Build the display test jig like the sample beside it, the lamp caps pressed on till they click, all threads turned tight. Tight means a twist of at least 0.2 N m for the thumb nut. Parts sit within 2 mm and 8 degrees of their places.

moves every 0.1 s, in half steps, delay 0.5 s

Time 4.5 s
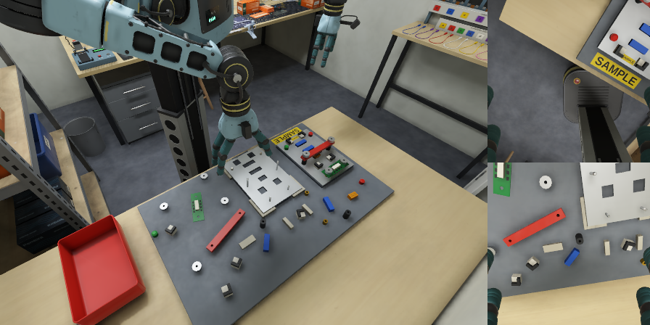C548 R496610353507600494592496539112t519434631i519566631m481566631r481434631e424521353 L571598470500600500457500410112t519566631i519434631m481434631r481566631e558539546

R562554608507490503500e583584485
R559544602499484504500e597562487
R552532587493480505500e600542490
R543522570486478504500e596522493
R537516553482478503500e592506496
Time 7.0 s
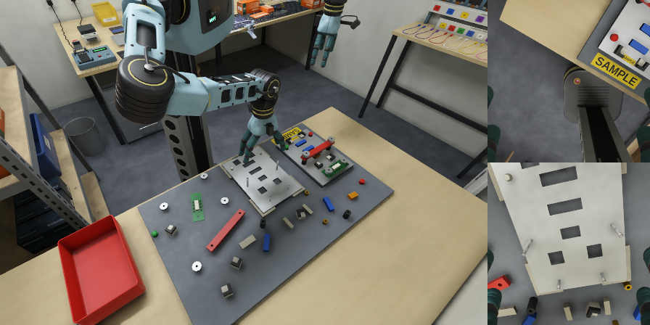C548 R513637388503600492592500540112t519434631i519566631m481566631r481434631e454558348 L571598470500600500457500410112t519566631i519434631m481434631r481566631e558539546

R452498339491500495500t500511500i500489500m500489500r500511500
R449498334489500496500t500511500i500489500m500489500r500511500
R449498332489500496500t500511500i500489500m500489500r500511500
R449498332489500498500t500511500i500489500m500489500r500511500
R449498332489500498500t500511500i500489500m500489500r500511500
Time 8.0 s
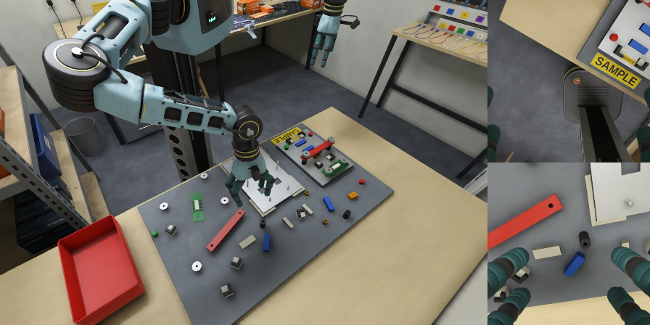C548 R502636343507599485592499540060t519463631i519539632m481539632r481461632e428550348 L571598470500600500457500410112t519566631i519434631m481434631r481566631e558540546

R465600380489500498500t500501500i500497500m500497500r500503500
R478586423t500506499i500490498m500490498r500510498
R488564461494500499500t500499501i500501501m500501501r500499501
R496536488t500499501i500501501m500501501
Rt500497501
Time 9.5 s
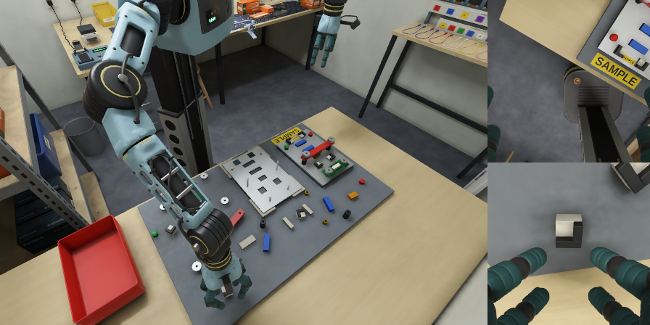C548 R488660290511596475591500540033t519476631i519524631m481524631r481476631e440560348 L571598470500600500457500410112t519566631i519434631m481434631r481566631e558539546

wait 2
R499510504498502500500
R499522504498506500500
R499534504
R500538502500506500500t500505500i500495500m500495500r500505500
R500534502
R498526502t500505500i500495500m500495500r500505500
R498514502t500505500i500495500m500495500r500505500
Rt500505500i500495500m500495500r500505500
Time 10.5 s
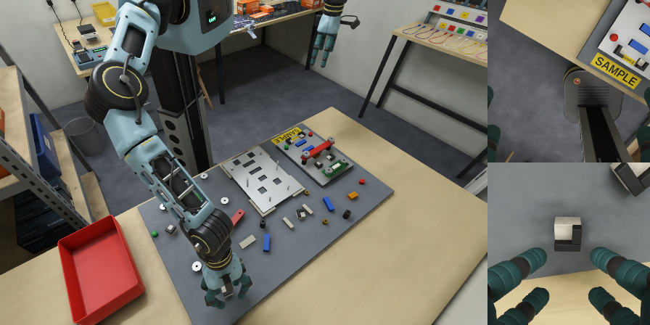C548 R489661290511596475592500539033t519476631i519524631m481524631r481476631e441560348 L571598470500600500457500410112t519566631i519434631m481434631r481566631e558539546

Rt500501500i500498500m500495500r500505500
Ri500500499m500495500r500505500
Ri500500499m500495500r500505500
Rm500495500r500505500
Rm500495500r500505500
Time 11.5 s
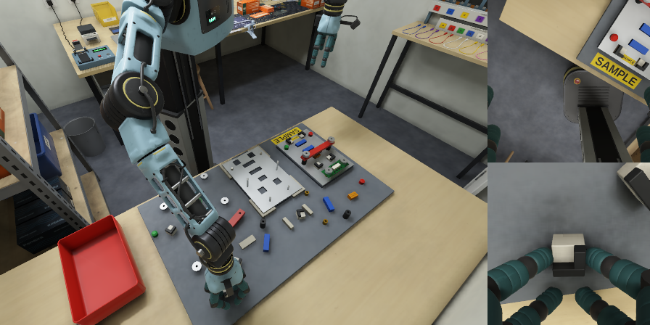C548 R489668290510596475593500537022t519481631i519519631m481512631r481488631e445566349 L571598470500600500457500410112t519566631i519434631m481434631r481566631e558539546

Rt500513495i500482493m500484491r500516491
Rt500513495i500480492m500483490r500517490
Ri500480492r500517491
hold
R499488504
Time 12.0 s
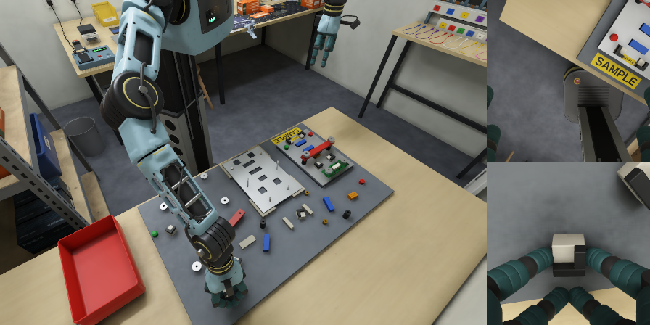C548 R489668290510596475593500537021t519482631i519519631m481507631r481493631e445566349 L571598470500600500457500410112t519566631i519434631m481434631r481566631e558539546

R499472506
R508448523498498500500
R525424553498496500500
R543424590496494501500
R562444626494492501500
R574470648494490503500
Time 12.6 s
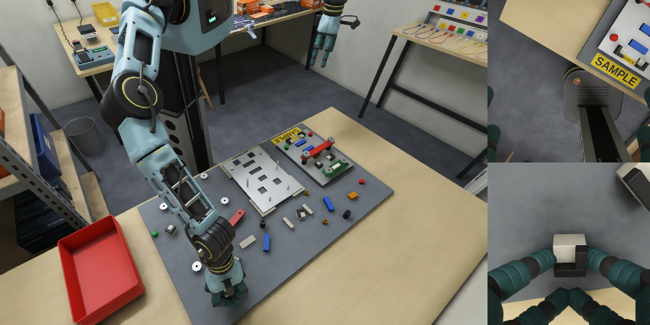C548 R489668290510596475593500537019t519484630i519518631m481505630r481494630e445565349 L571598470500600500457500410112t519566631i519434631m481434631r481566631e558539546

R580488660494488503500e520496497
R582494663494488501500
R581498665494488501500
R579498666494488501500
R579498666494488503500
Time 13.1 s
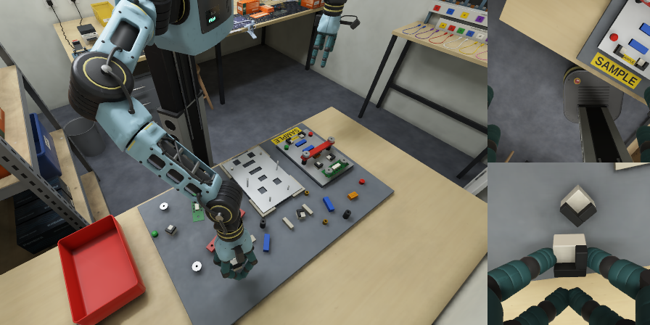C548 R496655306510596472591502540018t519484630i519518631m481505630r481494630e436556347 L570598470500600500457500410112t519566631i519434631m481434631r481566631e558539546

R578498664494488503500e598536515
R580498663494488501500e609536523
R577502656494488501500e612538533
R569508643494490501500e608540542
R552522613496492501500e590540545
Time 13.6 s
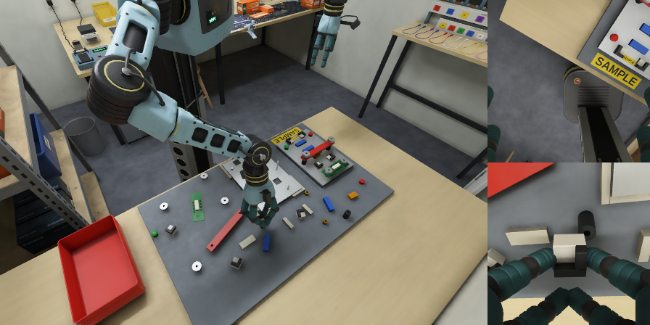C548 R512655340511594469588506548018t519484630i519518631m481505630r481494630e443557347 L571598470500600500457500410112t519566631i519434631m481434631r481566631e558540546

R532538574
R514542538
hold
hold
hold
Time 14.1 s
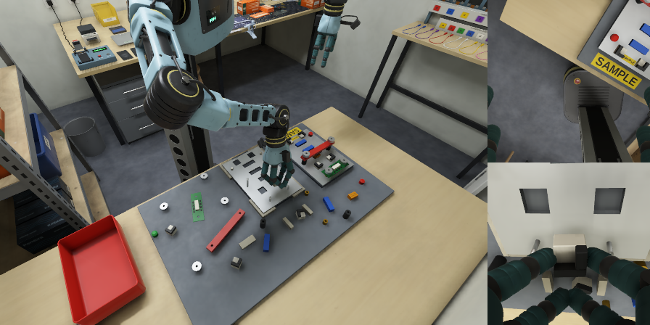C548 R528655372512593465583509554018t519484630i519518631m481505630r481494630e464565353 L571598470500600500457500410112t519566631i519434631m481434631r481566631e558539546

R500500500500498500500
hold
hold
R495502497502500500500
R493504495504500501500
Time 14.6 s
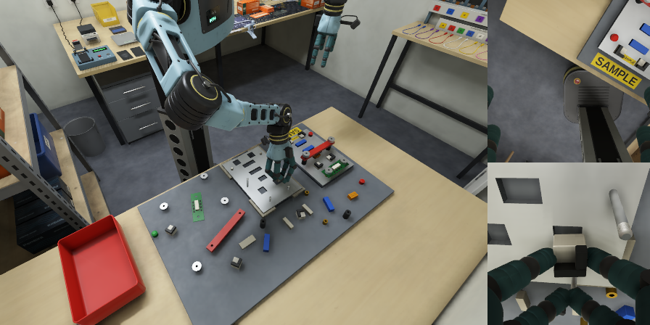C548 R531661379513593465583510556018t519484630i519518631m481505630r481494630e472571358 L571598470500600500457500410112t519566631i519434631m481434631r481566631e558539546

R493504495
R495504497
R498506498
R498506500
R498506500
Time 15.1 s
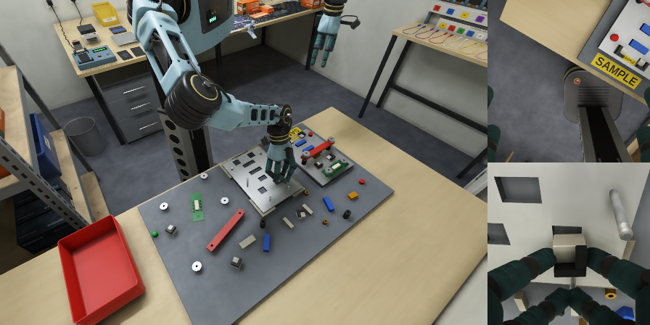C548 R531662379513593465582509556018t519484630i519518631m481505630r481494630e472571358 L571598470500600500457500410112t519566631i519434631m481434631r481566631e558539546

R498504502
R497504505
R497502505502500500500
R496504503508500499500
R498504498514500498500t500511496i500479491
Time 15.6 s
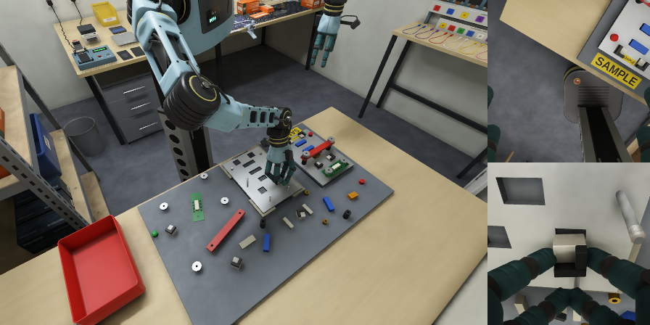C548 R531663378512593467582509556018t519484630i519518631m481505630r481494630e471571358 L571598470500600500457500410112t519566631i519434631m481434631r481566631e558539546

R497506496518500497500
R497506494517500495500
R497506494514500496500
R497504496510500496500
hold
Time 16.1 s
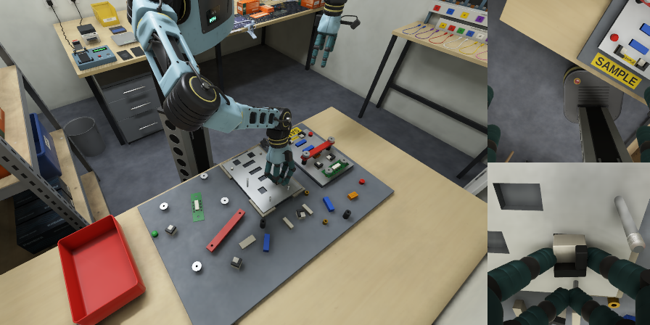C548 R530664379512594469582508557018t519484630i519518631m481505630r481494630e471571358 L571598470500600500457500410112t519566631i519434631m481434631r481566631e558539546

hold
hold
hold
R500500498500500500500t500506498i500490496m500492496r500509496
Rt500499500i500499500m500499500r500499500
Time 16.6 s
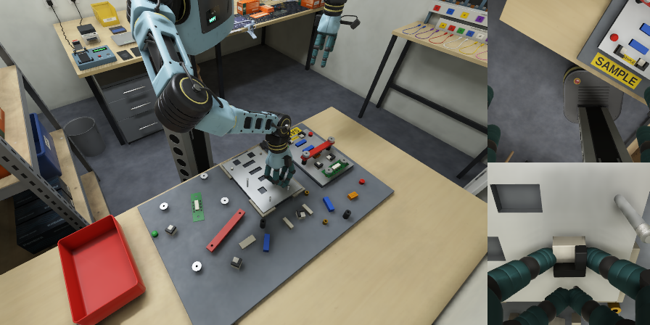C548 R530665378515597479582500557018t519483630i519518630m481505630r481494630e468571356 L571598470500600500457500410112t519566631i519434631m481434631r481566631e558539546

R498498500t500498500i500502500m500502500r500498500
R498498500t500496500i500504500m500504500r500496500
Rt500492500i500508500m500514500r500487500
Rt500491500i500509500m500515500r500486500
Rt500494500i500504500
Rt500499500i500498500m500507500r500493500
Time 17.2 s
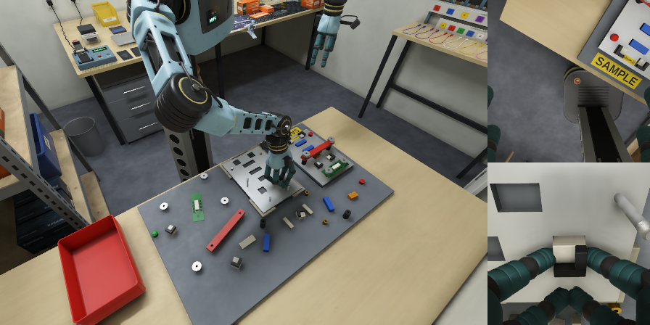C548 R530665378514597480582500557020t519482631i519519631m481506630r481493630e467570356 L571598470500600500457500410112t519566631i519434631m481434631r481566631e558539546

Rt500504500
R498500500
R498500498
hold
hold
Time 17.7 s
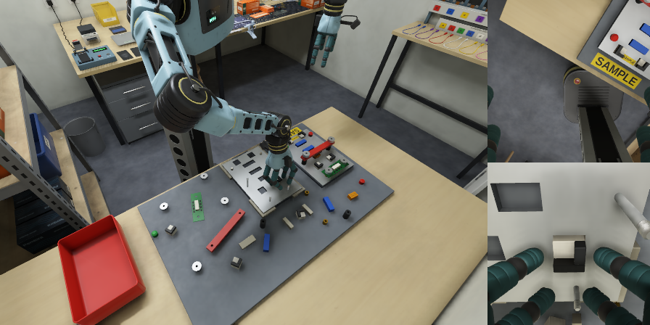C548 R530665378514597479582500557038t519473631i519527631m481521630r481480630e467570356 L571598470500600500457500410112t519566631i519434631m481434631r481566631e558539546

Rt500500501
hold
R498500500
Rt500499500
R498488500t500502500i500498500m500498500r500502500
R498464498500502500500t500507498i500491498m500492498r500509498
R493450479502510502500t500511496i500484495m500485495r500515495
R482458450507522503500t500513495i500481493m500482493r500518493
R470474410511538506500t500496502i500504502m500504502r500496502e460470478
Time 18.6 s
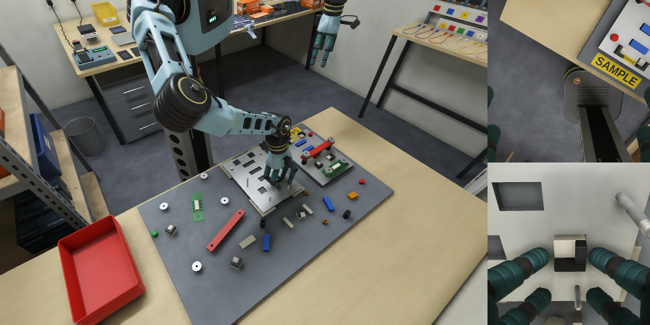C548 R530665378514597479582500557029t519478631i519523631m481522631r481477631e467570356 L571598470500600500457500410112t519566631i519434631m481434631r481566631e558539546

R459486371517554507500t500492503r500490504e450470478
R449494346521564507500e452476481
R446498334523570504500
R446496334521568503500
R447496344520566501500
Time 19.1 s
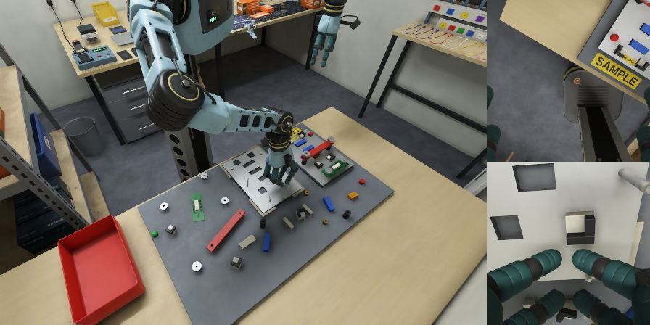C548 R529659373512597480586500551003t519489627i519508626m481508626r481492626e464567353 L571598470500600500457500410112t519566631i519434631m481434631r481566631e558539546

R456502373516552499500
R470514416510536498500
R483520456504520499500
R493514483
hold
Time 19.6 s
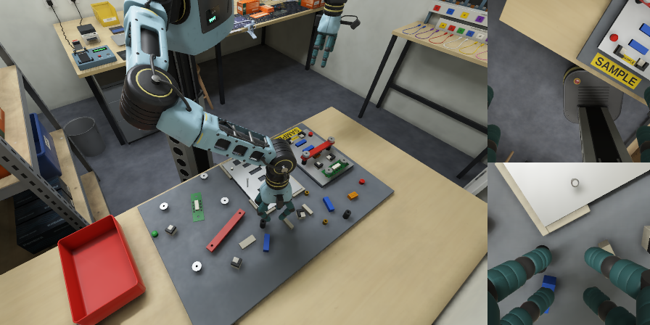C548 R519658340501600493600500507024t519480631i519520631m481520631r481480631e454563349 L571598470500600500457500410112t519566631i519434631m481434631r481566631e558539546

hold
hold
hold
hold
hold
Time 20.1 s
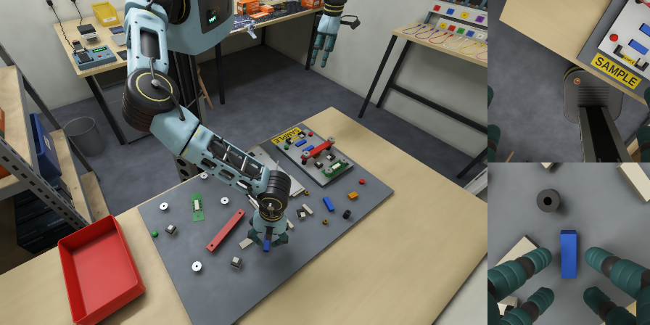C548 R515661326500600500599500485025t519479631i519520631m481520631r481480631e454565350 L571598470500600500457500410112t519566631i519434631m481434631r481566631e558539546

R501498504
hold
hold
R498498502
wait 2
R498510502
R498522502502500500500
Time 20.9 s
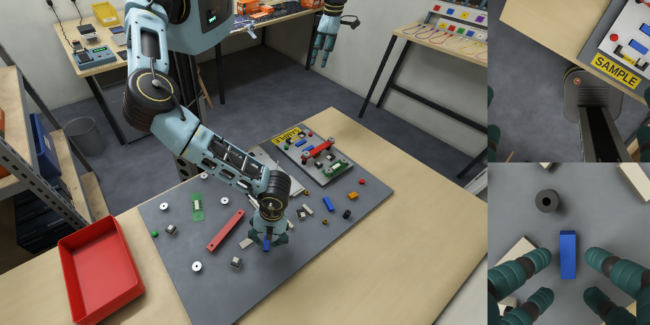C548 R515661326500600499599500485025t519479631i519520631m481520631r481480631e454565350 L571598470500600500457500410112t519566631i519434631m481434631r481566631e558539546

R498534502
R498540502t500505500i500494500m500495500r500505500
R499536504
R498526502m500495500r500505500
Rt500505500i500494500m500495500r500505500
Rt500505500i500494500m500495500r500505500
R498500502t500499500i500499500m500499500r500502500
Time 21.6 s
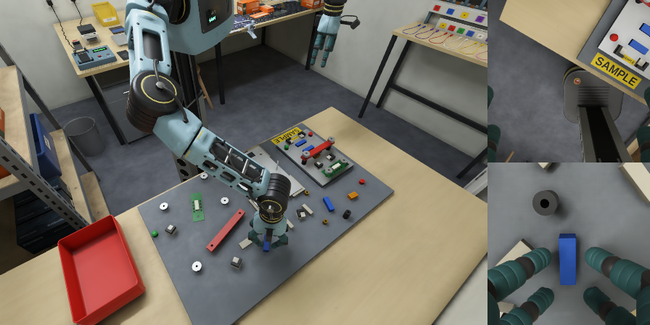C548 R515664326500600500599500485025t519479631i519520631m481520631r481480631e455567351 L571598470500600500457500410112t519566631i519434631m481434631r481566631e558539546

Rt500504498i500492496m500493497r500507497
Rt500509496i500485493m500485494r500514494
Rt500513495i500479490m500480491r500519491
Rt500512495i500481491
hold
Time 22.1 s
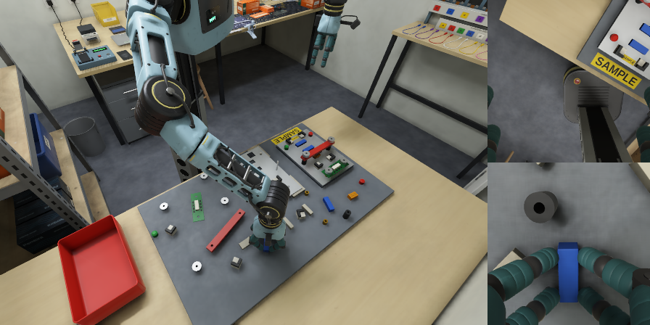C548 R515669326500600500599500485013t519485631i519514632m481515631r481485631e458570353 L571598470500600500457500410112t519566631i519434631m481434631r481566631e558539546

hold
R498482502
R497462509
R494428529500508502500e466452477
R491402560501518504500
R486392603501532506500
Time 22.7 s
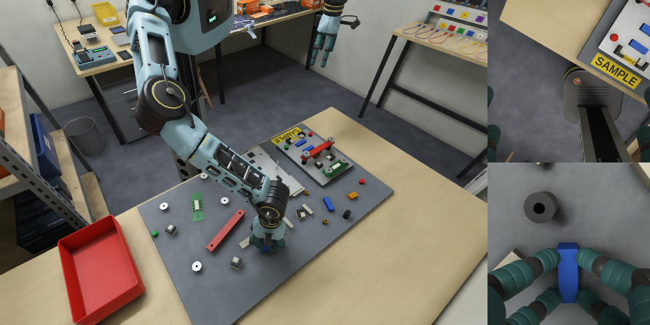C548 R515669326500600500599500485010t519486630i519513631m481513631r481486631e458570353 L571598470500600500457500410112t519566631i519434631m481434631r481566631e558539546

R480402641499544508500
R478432666502550510500
R475464676502554510500
R476486680504554512500
R476498680506556511500e525516504
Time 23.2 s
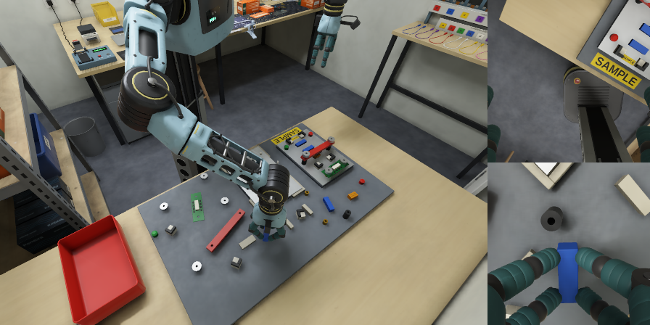C548 R514657332499600500598501479010t519486630i519513631m481513631r481486631e452563349 L571598470500600500457500410112t519566631i519434631m481434631r481566631e558539546

R476510680506556509500e542528510
R475528676506554509500e551540514
R477558660506548509500e556558524
R480578633507540507500e555564530
R486576589505528503500
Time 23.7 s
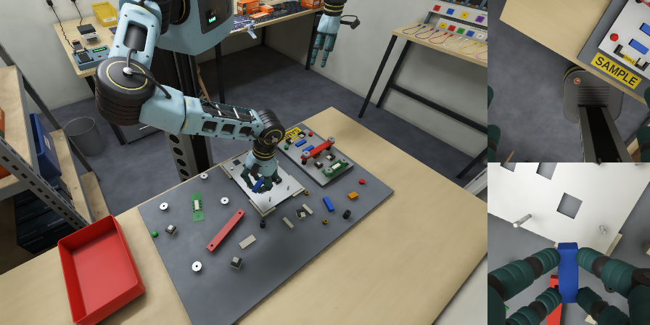C548 R509647366493600501584507446010t519486630i519513631m481513631r481486631e445558347 L571598470500600500457500410112t519566631i519434631m481434631r481566631e558540546

R491560548
R495534521502506500500
R497516507
hold
hold
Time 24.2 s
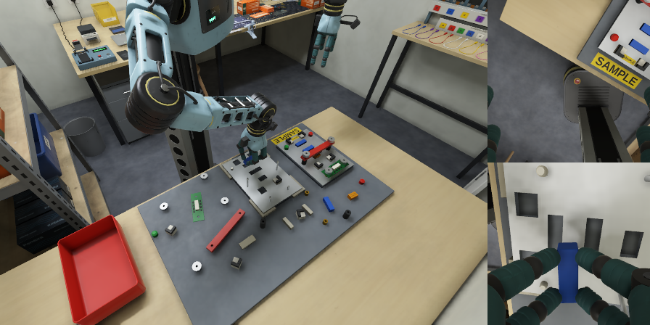C548 R504657398488599508560513421010t519486630i519513631m481513631r481486631e455567351 L571598470500600500457500410112t519566631i519434631m481434631r481566631e558539546

hold
hold
hold
hold
R498500498
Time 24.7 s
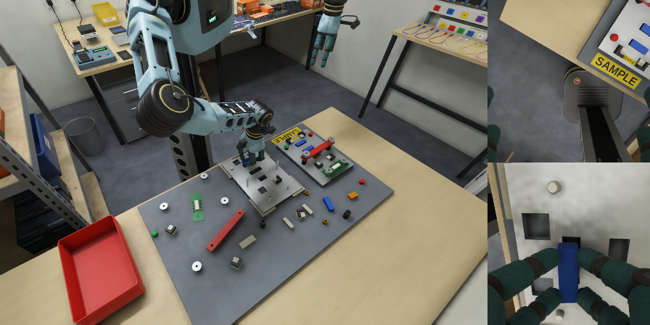C548 R503663402488599509556514418010t519486630i519513631m481513631r481486631e458572354 L571598470500600500457500410112t519566631i519434631m481434631r481566631e558539546

hold
hold
R498498500
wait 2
R498504502500502500500
R496508503
R496510503
R498508500
R498506500
R500504500
R500504502
R502502502500500498500
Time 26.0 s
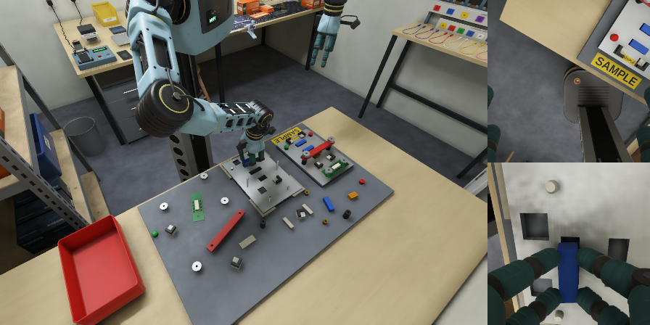C548 R503663402488599509556514418010t519486630i519513631m481513631r481486631e458572354 L571598470500600500457500410112t519566631i519434631m481434631r481566631e558539546

R500502502495500493500
R498504502490500487500
R495506505487500484500
R495506505487500484500
R494504503490500487500
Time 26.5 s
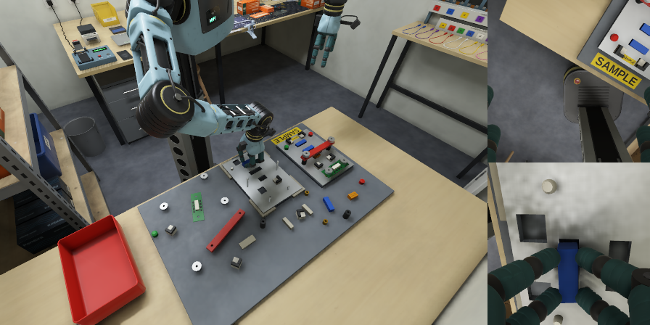C548 R503665402488599509555514418010t519486630i519513631m481513631r481486631e458573354 L571598470500600500457500410112t519566631i519434631m481434631r481566631e558539546

R494502503493500491500
hold
hold
R498500500
hold
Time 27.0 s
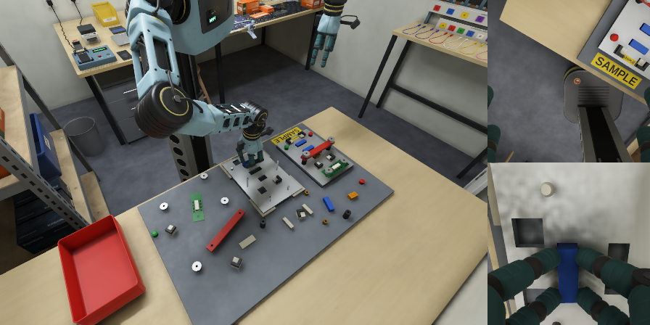C548 R503666402496600503556505417010t519486630i519513631m481513631r481486631e457574354 L571598470500600500457500410112t519566631i519434631m481434631r481566631e558539546

hold
Rt500505498i500490496m500490496r500510496
R498498500t500499500i500499500m500499500r500499500
Rt500498500i500502500m500502500r500498500
Rt500497500i500504500m500504500r500496500
hold
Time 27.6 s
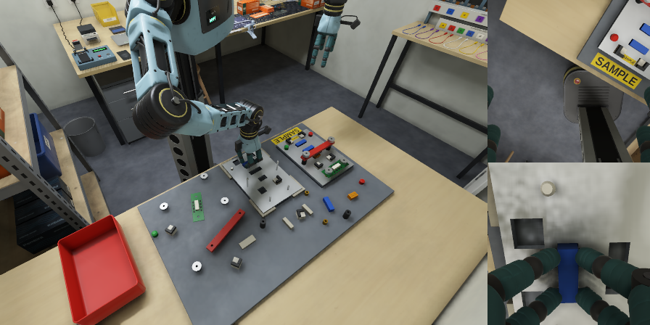C548 R503666402500600500556500417011t519486630i519513631m481513631r481486631e456574354 L571598470500600500457500410112t519566631i519434631m481434631r481566631e558539546

hold
Ri500503500m500502500
Rt500499500m500502500r500499500
R498490500
R498474498500498500500
R497448478500486500500t500494500i500506500m500506500r500494500
R494420446500466500500
R489416403498442502500
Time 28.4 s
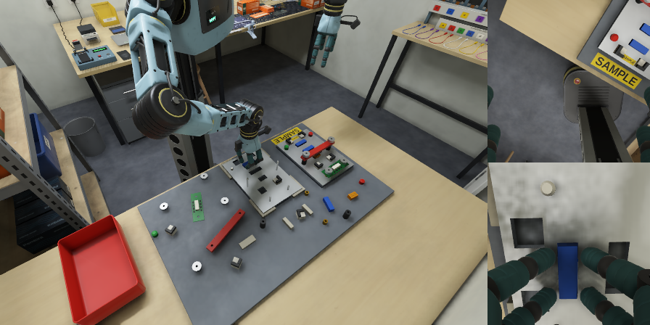C548 R503666402500600500556500417019t519482631i519518631m481518631r481482631e456574354 L571598470500600500457500410112t519566631i519434631m481434631r481566631e558539546

R484434363496416503500e433418470
R482462337496398503500
R482482325496390503500
R482492323494386503500
R482496325494384501500
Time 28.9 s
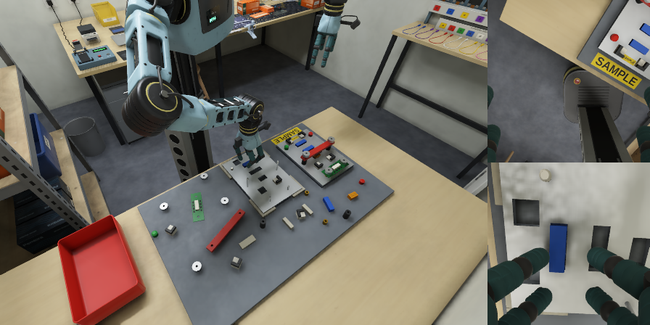C548 R503657397500600500565500424030t519477631i519523631m481523631r481477631e453570352 L571598470500600500457500410112t519566631i519434631m481434631r481566631e558539546

R483496327494384499500
R481496329494384499500
R482498333493384497500
R480498335493384497500
R480510347493390495500
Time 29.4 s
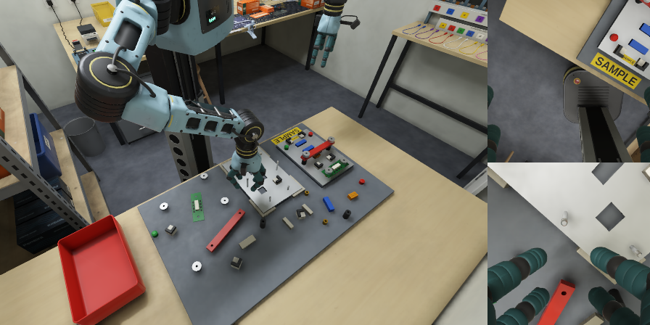C548 R500651363500600497599500488033t519476631i519524631m481524631r481476631e438556347 L571598470500600500457500410112t519566631i519434631m481434631r481566631e558539546

R481534367493402495500
R484550401493426497500
R491552441496454499500e551528500
R496540474e535520503
R499522494
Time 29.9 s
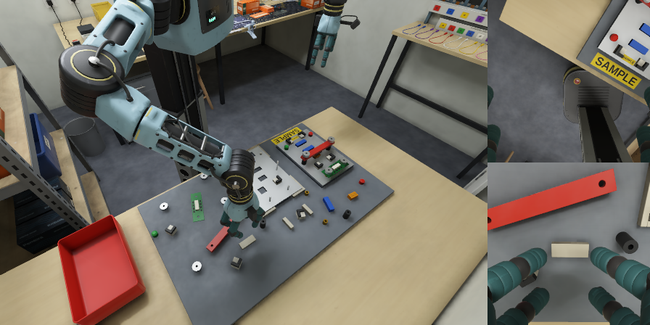C548 R497651327504600496576499566033t519476631i519524631m481524631r481476631e433553347 L571598470500600500457500410112t519566631i519434631m481434631r481566631e558539546

R498510502
hold
hold
hold
hold
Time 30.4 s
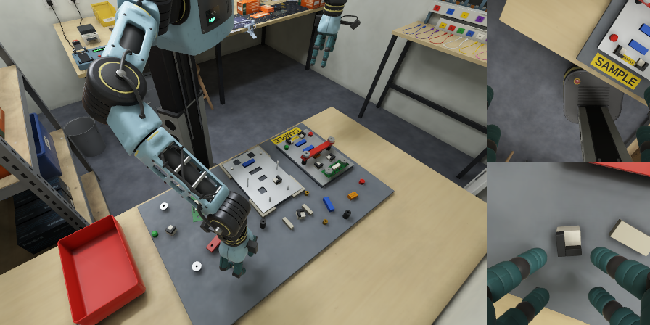C548 R496659310508600497543499590033t519476631i519524631m481524631r481476631e441558347 L571598470500600500457500410112t519566631i519434631m481434631r481566631e558539546

hold
R501496504
R501496506
hold
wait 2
R498510502500496500500
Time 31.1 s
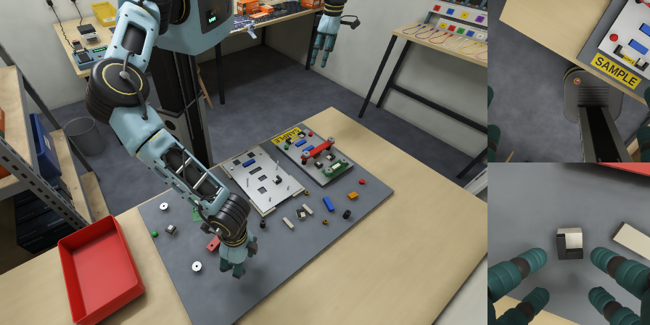C548 R495660310508600497542500591033t519476631i519524631m481524631r481476631e441559348 L571598470500600500457500410112t519566631i519434631m481434631r481566631e558539546

R498522502500494500500
R499534504500492500500
R501540504t500504501i500495500m500495500r500505500
R501536504498496498500
R499526504t500504500i500495500m500495500
